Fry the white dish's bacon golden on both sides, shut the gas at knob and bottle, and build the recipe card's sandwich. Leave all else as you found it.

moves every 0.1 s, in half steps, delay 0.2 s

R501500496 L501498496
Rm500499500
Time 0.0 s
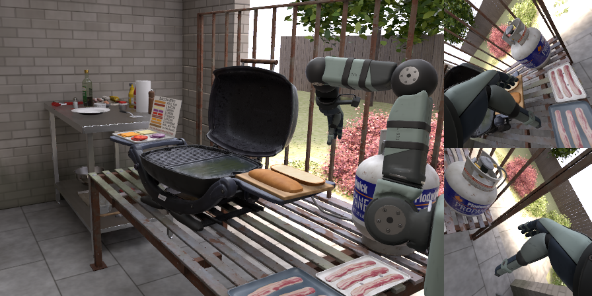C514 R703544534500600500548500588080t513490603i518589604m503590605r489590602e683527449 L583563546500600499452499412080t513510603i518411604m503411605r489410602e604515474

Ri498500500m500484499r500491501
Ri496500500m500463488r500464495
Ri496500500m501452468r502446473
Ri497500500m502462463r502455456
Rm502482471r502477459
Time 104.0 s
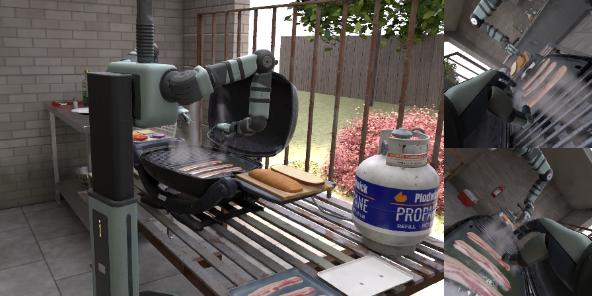C514 R497597682463582544447443562044t513511604i520568606m505567605r492534556e537512637 L456597747523594474438535571030t513490591i513430592m505464562r491466556e414507752

hold
hold
hold
hold
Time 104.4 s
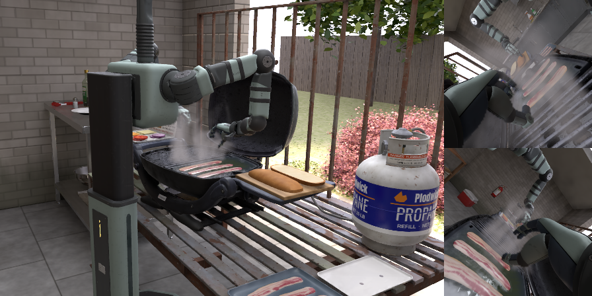C514 R497597682463582544447443562044t513511604i520568606m505567605r492534556e537512637 L456597747523594474438535571030t513490591i513430592m505464562r491466556e414507752

hold
hold
hold
hold
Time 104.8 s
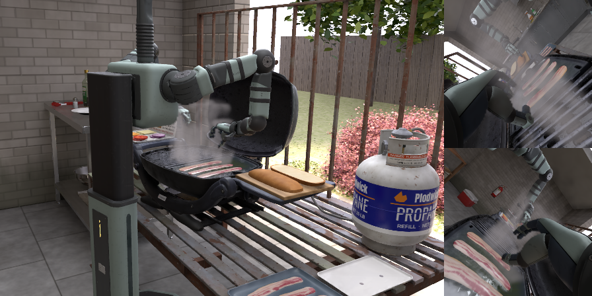C514 R497597682463582544447443562044t513511604i520568606m505567605r492534556e537512637 L456597747523594474438535571030t513490591i513430592m505464562r491466556e414507752

hold
hold
hold
hold
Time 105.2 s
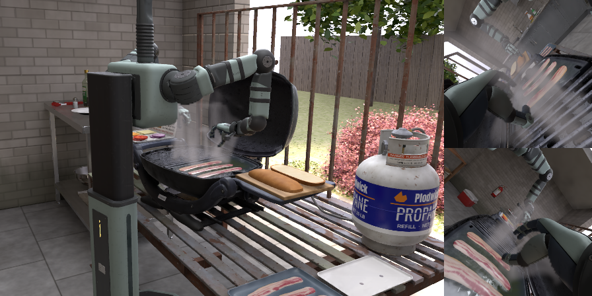C514 R497597682463582544447443562044t513511604i520568606m505567605r492534556e537512637 L456597747523594474438535571030t513490591i513430592m505464562r491466556e414507752

hold
hold
hold
hold
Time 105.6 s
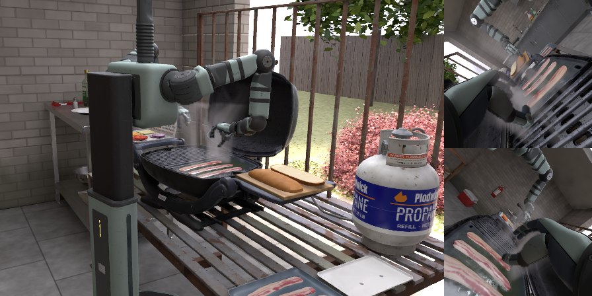C514 R497597682463582544447443562044t513511604i520568606m505567605r492534556e537512637 L456597747523594474438535571030t513490591i513430592m505464562r491466556e414507752

hold
hold
hold
hold
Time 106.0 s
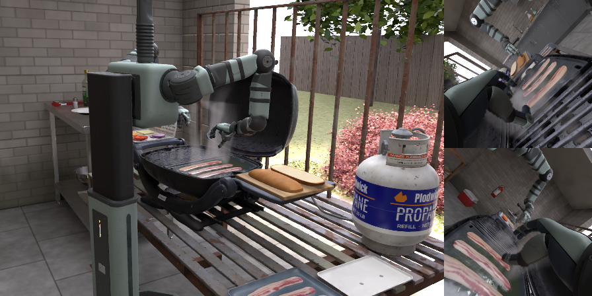C514 R497597682463582544447443562044t513511604i520568606m505567605r492534556e537512637 L456597747523594474438535571030t513490591i513430592m505464562r491466556e414507752

hold
hold
hold
hold
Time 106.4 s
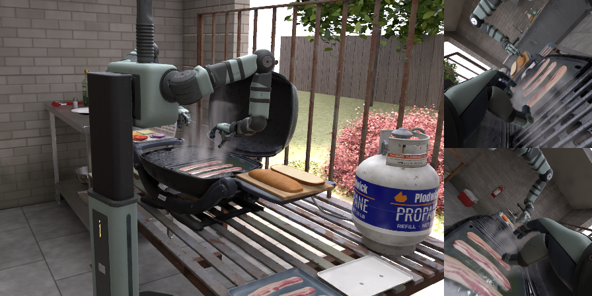C514 R497597682463582544447443562044t513511604i520568606m505567605r492534556e537512637 L456597747523594474438535571030t513490591i513430592m505464562r491466556e414507752

hold
hold
hold
hold
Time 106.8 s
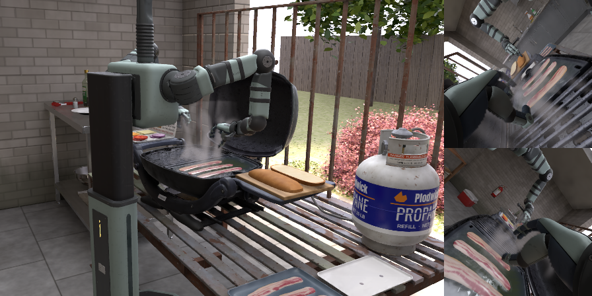C514 R497597682463582544447443562044t513511604i520568606m505567605r492534556e537512637 L456597747523594474438535571030t513490591i513430592m505464562r491466556e414507752

hold
hold
hold
hold
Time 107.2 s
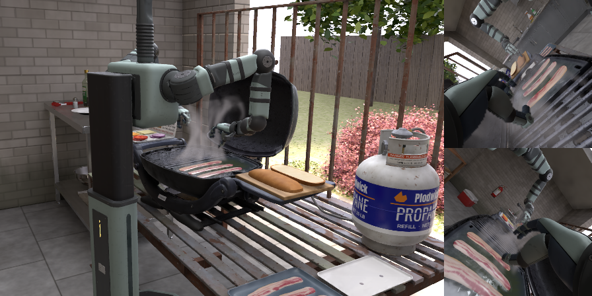C514 R497597682463582544447443562044t513511604i520568606m505567605r492534556e537512637 L456597747523594474438535571030t513490591i513430592m505464562r491466556e414507752

hold
hold
hold
hold
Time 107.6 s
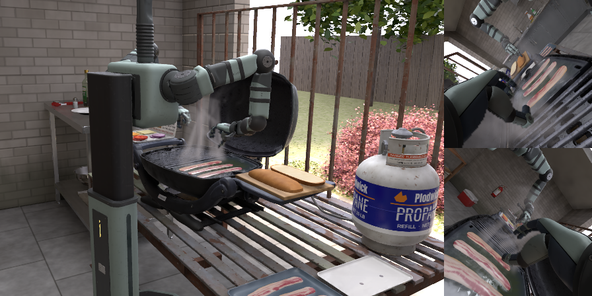C514 R497597682463582544447443562044t513511604i520568606m505567605r492534556e537512637 L456597747523594474438535571030t513490591i513430592m505464562r491466556e414507752

hold
hold
hold
hold
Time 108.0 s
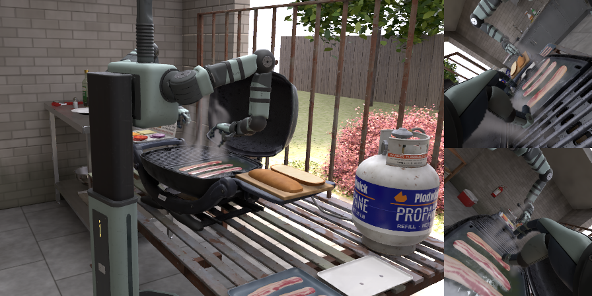C514 R497597682463582544447443562044t513511604i520568606m505567605r492534556e537512637 L456597747523594474438535571030t513490591i513430592m505464562r491466556e414507752

hold
hold
hold
hold
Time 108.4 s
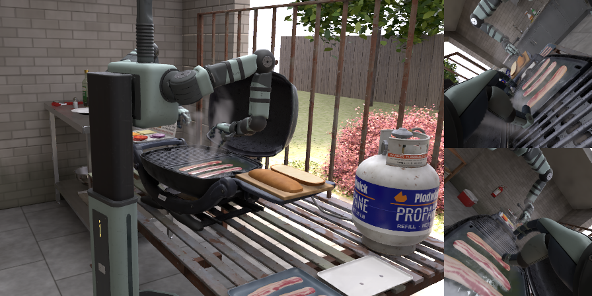C514 R497597682463582544447443562044t513511604i520568606m505567605r492534556e537512637 L456597747523594474438535571030t513490591i513430592m505464562r491466556e414507752

hold
hold
hold
hold
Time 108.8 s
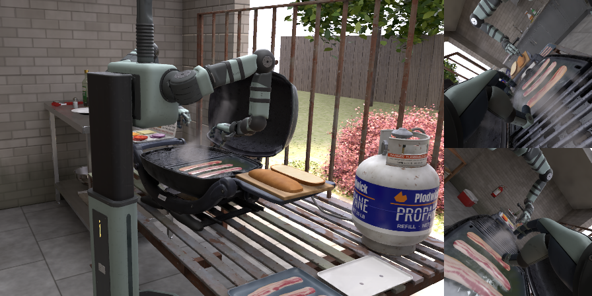C514 R497597682463582544447443562044t513511604i520568606m505567605r492534556e537512637 L456597747523594474438535571030t513490591i513430592m505464562r491466556e414507752

hold
hold
hold
hold
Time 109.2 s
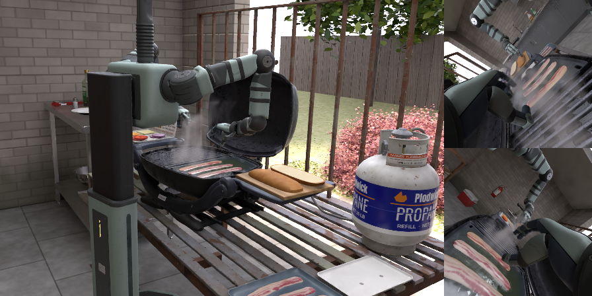C514 R497597682463582544447443562044t513511604i520568606m505567605r492534556e537512637 L456597747523594474438535571030t513490591i513430592m505464562r491466556e414507752

hold
hold
hold
hold
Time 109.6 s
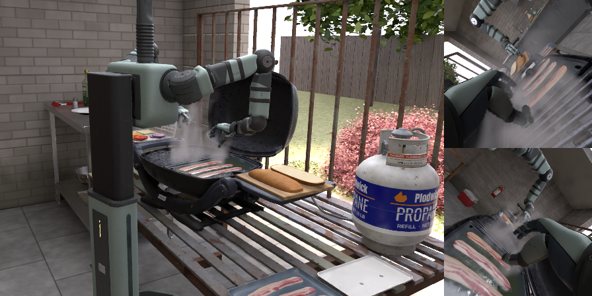C514 R497597682463582544447443562044t513511604i520568606m505567605r492534556e537512637 L456597747523594474438535571030t513490591i513430592m505464562r491466556e414507752

hold
hold
hold
hold
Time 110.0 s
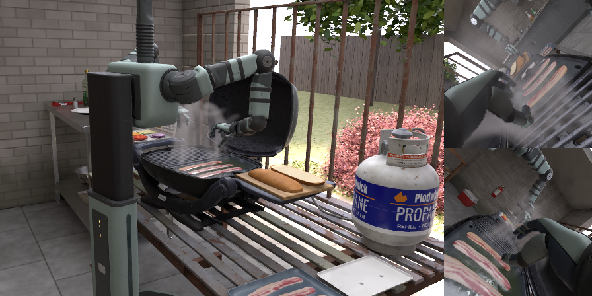C514 R497597682463582544447443562044t513511604i520568606m505567605r492534556e537512637 L456597747523594474438535571030t513490591i513430592m505464562r491466556e414507752

hold
hold
hold
hold
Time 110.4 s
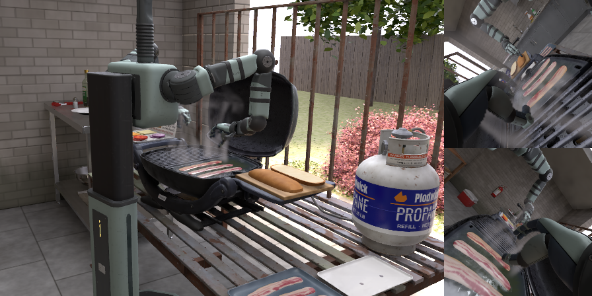C514 R497597682463582544447443562044t513511604i520568606m505567605r492534556e537512637 L456597747523594474438535571030t513490591i513430592m505464562r491466556e414507752

hold
hold
hold
hold
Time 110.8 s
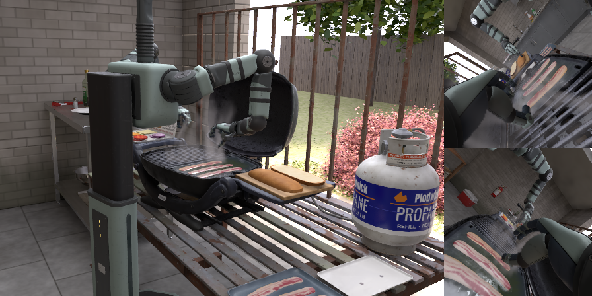C514 R497597682463582544447443562044t513511604i520568606m505567605r492534556e537512637 L456597747523594474438535571030t513490591i513430592m505464562r491466556e414507752

hold
hold
hold
hold
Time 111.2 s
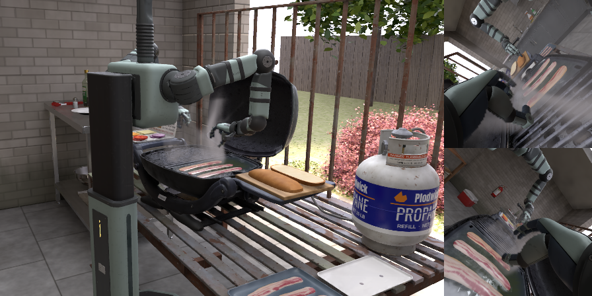C514 R497597682463582544447443562044t513511604i520568606m505567605r492534556e537512637 L456597747523594474438535571030t513490591i513430592m505464562r491466556e414507752

hold
hold
hold
hold
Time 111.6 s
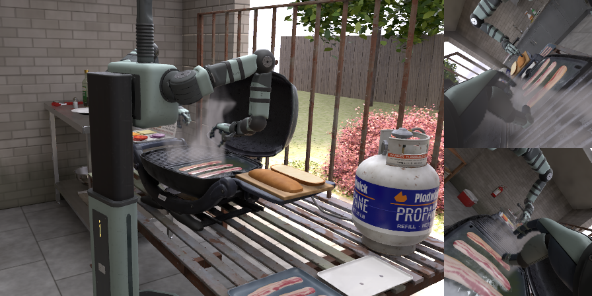C514 R497597682463582544447443562044t513511604i520568606m505567605r492534556e537512637 L456597747523594474438535571030t513490591i513430592m505464562r491466556e414507752

hold
hold
hold
hold
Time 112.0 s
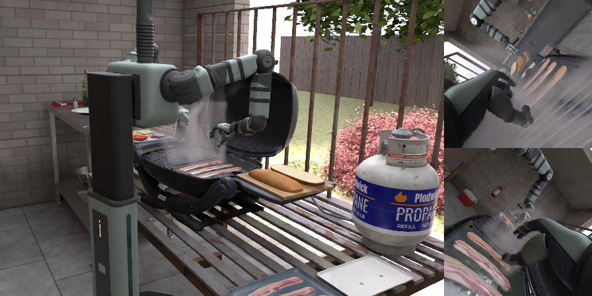C514 R497597682463582544447443562044t513511604i520568606m505567605r492534556e537512637 L456597747523594474438535571030t513490591i513430592m505464562r491466556e414507752

hold
hold
hold
hold
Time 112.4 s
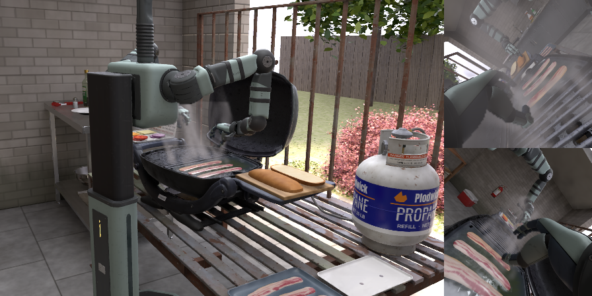C514 R497597682463582544447443562044t513511604i520568606m505567605r492534556e537512637 L456597747523594474438535571030t513490591i513430592m505464562r491466556e414507752

hold
hold
hold
hold
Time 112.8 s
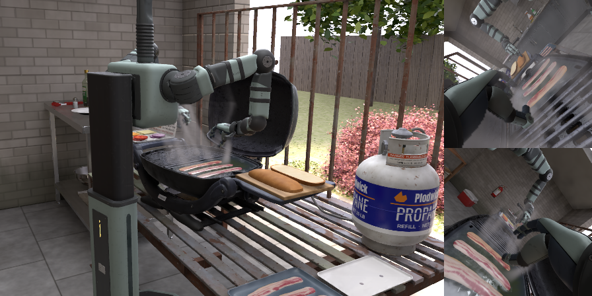C514 R497597682463582544447443562044t513511604i520568606m505567605r492534556e537512637 L456597747523594474438535571030t513490591i513430592m505464562r491466556e414507752

hold
hold
hold
hold
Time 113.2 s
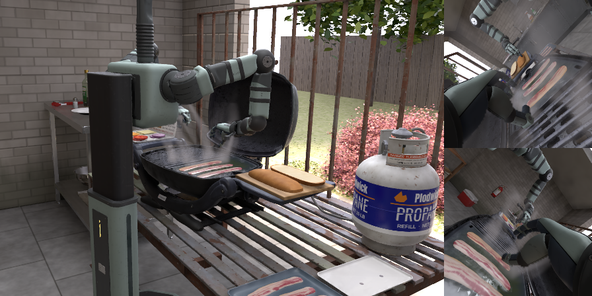C514 R497597682463582544447443562044t513511604i520568606m505567605r492534556e537512637 L456597747523594474438535571030t513490591i513430592m505464562r491466556e414507752

hold
hold
hold
hold
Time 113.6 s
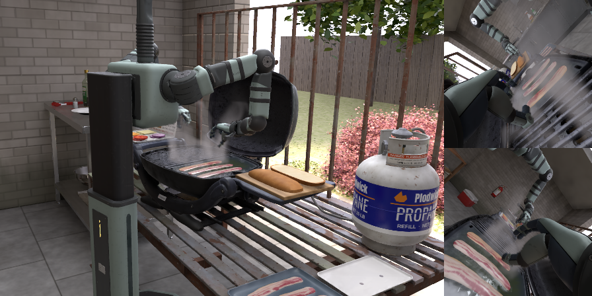C514 R497597682463582544447443562044t513511604i520568606m505567605r492534556e537512637 L456597747523594474438535571030t513490591i513430592m505464562r491466556e414507752

hold
hold
hold
hold
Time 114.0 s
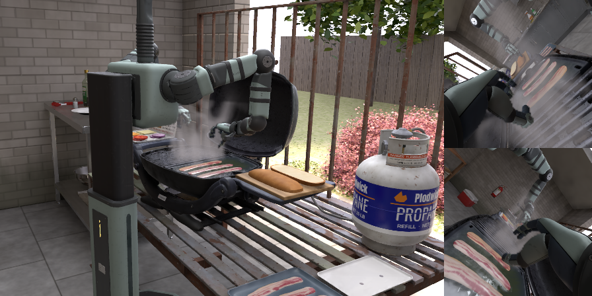C514 R497597682463582544447443562044t513511604i520568606m505567605r492534556e537512637 L456597747523594474438535571030t513490591i513430592m505464562r491466556e414507752

hold
hold
hold
hold
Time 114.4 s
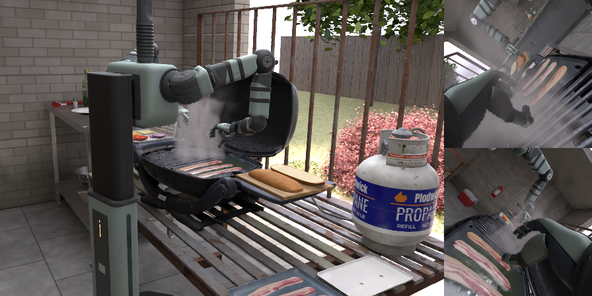C514 R497597682463582544447443562044t513511604i520568606m505567605r492534556e537512637 L456597747523594474438535571030t513490591i513430592m505464562r491466556e414507752

hold
hold
hold
hold
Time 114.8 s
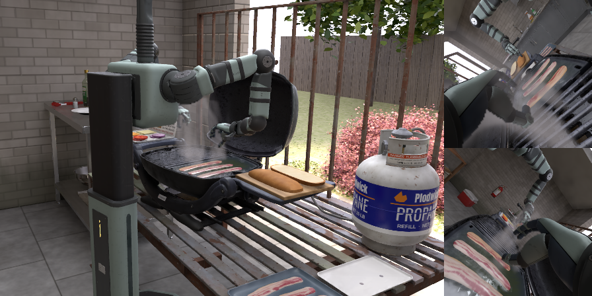C514 R497597682463582544447443562044t513511604i520568606m505567605r492534556e537512637 L456597747523594474438535571030t513490591i513430592m505464562r491466556e414507752

hold
hold
hold
hold
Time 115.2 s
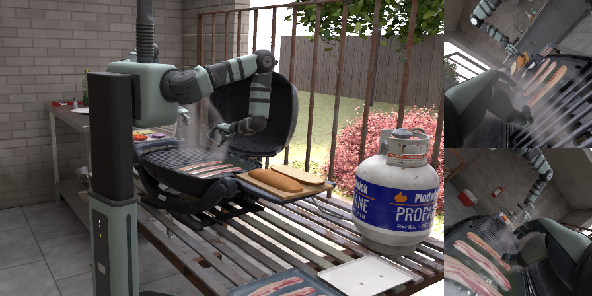C514 R497597682463582544447443562044t513511604i520568606m505567605r492534556e537512637 L456597747523594474438535571030t513490591i513430592m505464562r491466556e414507752

hold
hold
hold
hold
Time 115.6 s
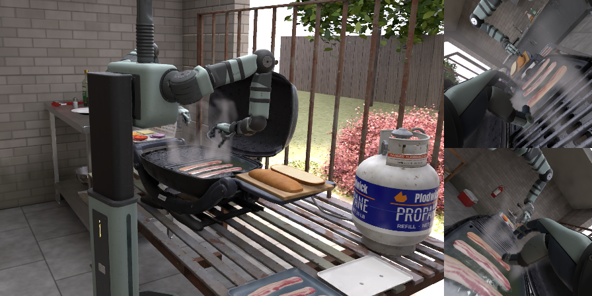C514 R497597682463582544447443562044t513511604i520568606m505567605r492534556e537512637 L456597747523594474438535571030t513490591i513430592m505464562r491466556e414507752

hold
hold
hold
hold
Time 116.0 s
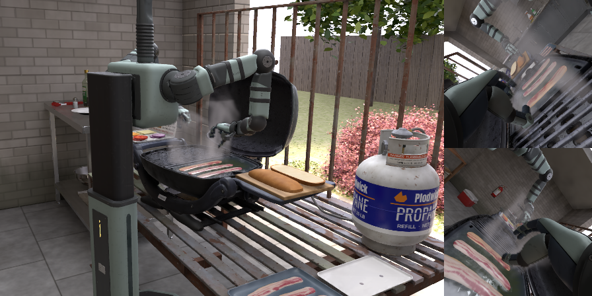C514 R497597682463582544447443562044t513511604i520568606m505567605r492534556e537512637 L456597747523594474438535571030t513490591i513430592m505464562r491466556e414507752

hold
hold
hold
hold
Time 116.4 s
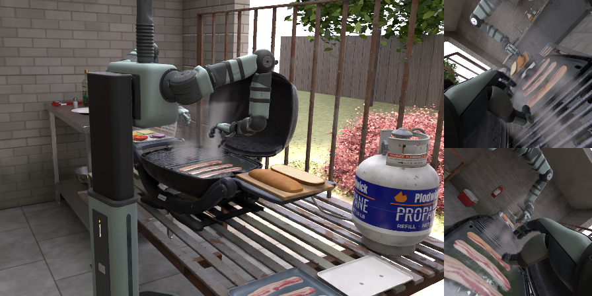C514 R497597682463582544447443562044t513511604i520568606m505567605r492534556e537512637 L456597747523594474438535571030t513490591i513430592m505464562r491466556e414507752

hold
hold
hold
hold
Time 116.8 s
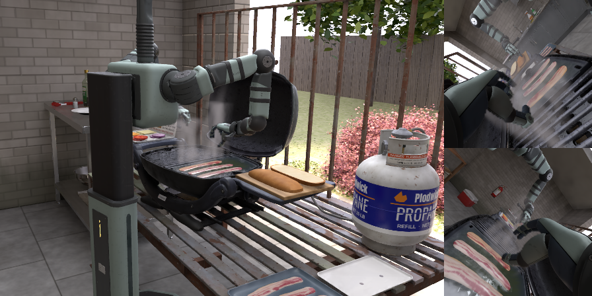C514 R497597682463582544447443562044t513511604i520568606m505567605r492534556e537512637 L456597747523594474438535571030t513490591i513430592m505464562r491466556e414507752

hold
hold
hold
hold
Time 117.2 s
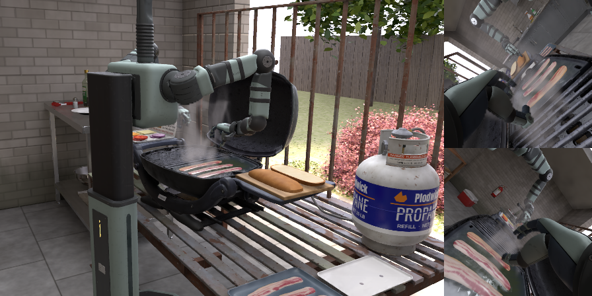C514 R497597682463582544447443562044t513511604i520568606m505567605r492534556e537512637 L456597747523594474438535571030t513490591i513430592m505464562r491466556e414507752

hold
hold
hold
hold
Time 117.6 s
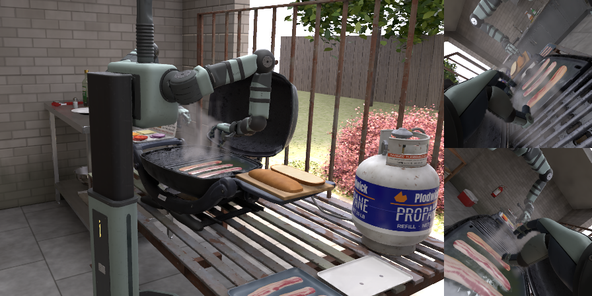C514 R497597682463582544447443562044t513511604i520568606m505567605r492534556e537512637 L456597747523594474438535571030t513490591i513430592m505464562r491466556e414507752

hold
hold
hold
hold
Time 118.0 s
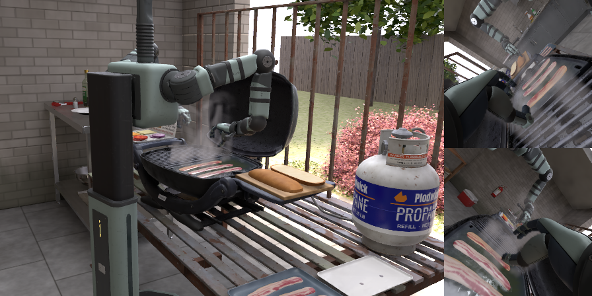C514 R497597682463582544447443562044t513511604i520568606m505567605r492534556e537512637 L456597747523594474438535571030t513490591i513430592m505464562r491466556e414507752

hold
hold
hold
hold
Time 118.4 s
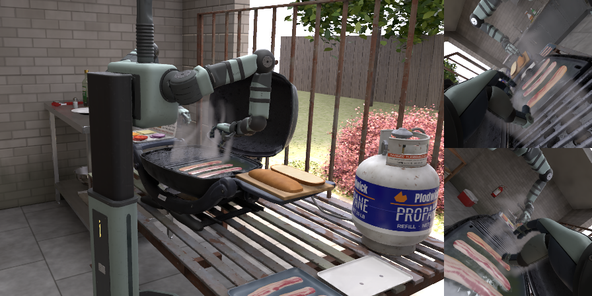C514 R497597682463582544447443562044t513511604i520568606m505567605r492534556e537512637 L456597747523594474438535571030t513490591i513430592m505464562r491466556e414507752

hold
hold
hold
hold
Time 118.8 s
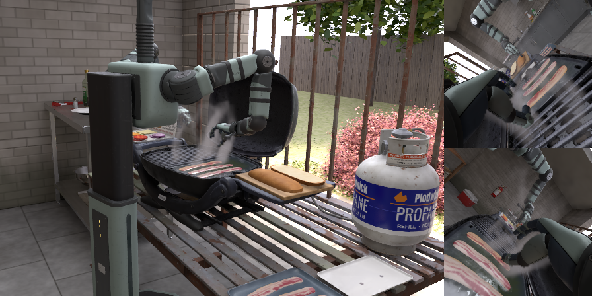C514 R497597682463582544447443562044t513511604i520568606m505567605r492534556e537512637 L456597747523594474438535571030t513490591i513430592m505464562r491466556e414507752

hold
hold
hold
hold
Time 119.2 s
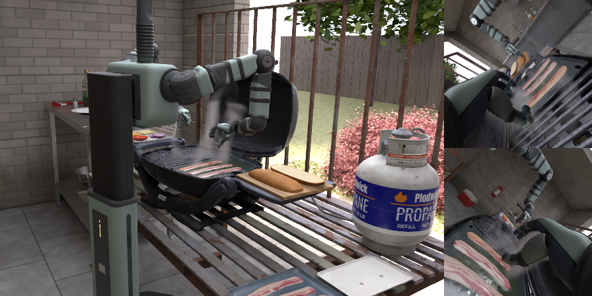C514 R497597682463582544447443562044t513511604i520568606m505567605r492534556e537512637 L456597747523594474438535571030t513490591i513430592m505464562r491466556e414507752

hold
hold
hold
hold
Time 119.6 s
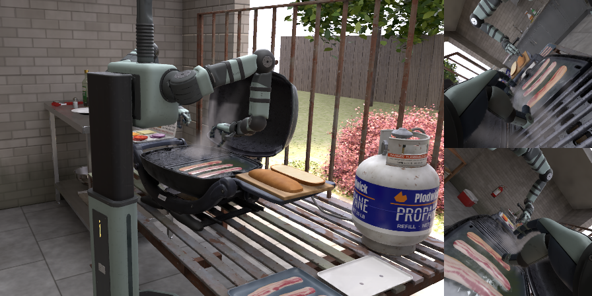C514 R497597682463582544447443562044t513511604i520568606m505567605r492534556e537512637 L456597747523594474438535571030t513490591i513430592m505464562r491466556e414507752

hold
hold
hold
hold
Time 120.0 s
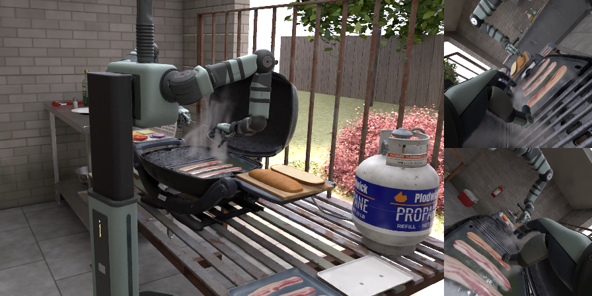C514 R497597682463582544447443562044t513511604i520568606m505567605r492534556e537512637 L456597747523594474438535571030t513490591i513430592m505464562r491466556e414507752

hold
hold
hold
hold
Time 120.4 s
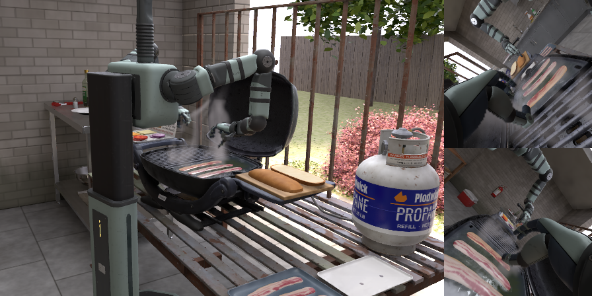C514 R497597682463582544447443562044t513511604i520568606m505567605r492534556e537512637 L456597747523594474438535571030t513490591i513430592m505464562r491466556e414507752

hold
hold
hold
hold
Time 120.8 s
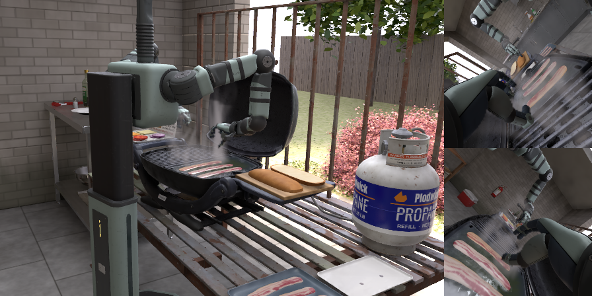C514 R497597682463582544447443562044t513511604i520568606m505567605r492534556e537512637 L456597747523594474438535571030t513490591i513430592m505464562r491466556e414507752

hold
hold
hold
hold
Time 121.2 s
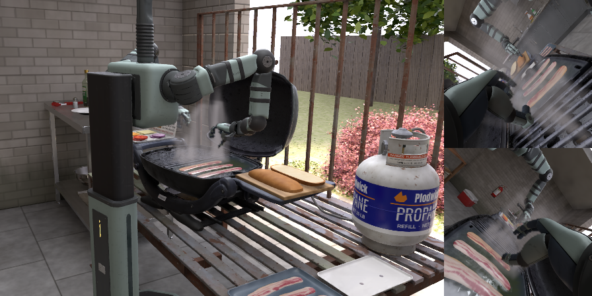C514 R497597682463582544447443562044t513511604i520568606m505567605r492534556e537512637 L456597747523594474438535571030t513490591i513430592m505464562r491466556e414507752

hold
hold
hold
hold
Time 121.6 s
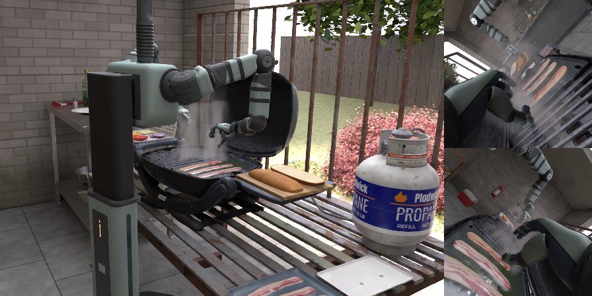C514 R497597682463582544447443562044t513511604i520568606m505567605r492534556e537512637 L456597747523594474438535571030t513490591i513430592m505464562r491466556e414507752

hold
hold
hold
hold
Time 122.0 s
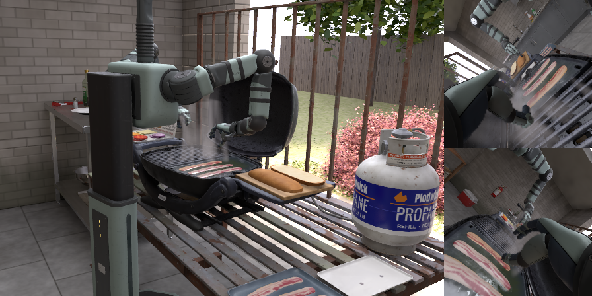C514 R497597682463582544447443562044t513511604i520568606m505567605r492534556e537512637 L456597747523594474438535571030t513490591i513430592m505464562r491466556e414507752

hold
hold
hold
hold
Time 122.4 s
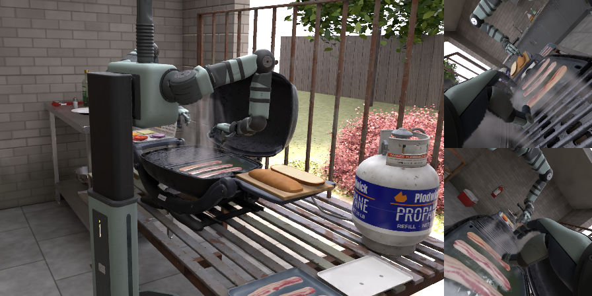C514 R497597682463582544447443562044t513511604i520568606m505567605r492534556e537512637 L456597747523594474438535571030t513490591i513430592m505464562r491466556e414507752

hold
hold
hold
hold
